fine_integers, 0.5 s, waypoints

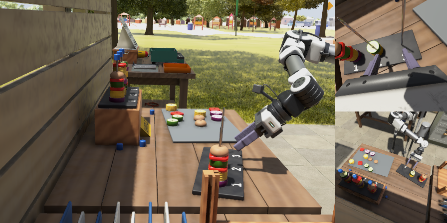R 840 -16 72, 60 -38 -70, -54 -84 0, 61. Base. Camera 1359 780 403, -34 -90 -26, -94 34 3
83997,-1626,7202,26068,-7583,10849,6128,0,0,0

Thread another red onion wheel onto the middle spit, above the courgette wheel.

76810,-19753,7668,24386,-10399,10090,6128,-13,11,0
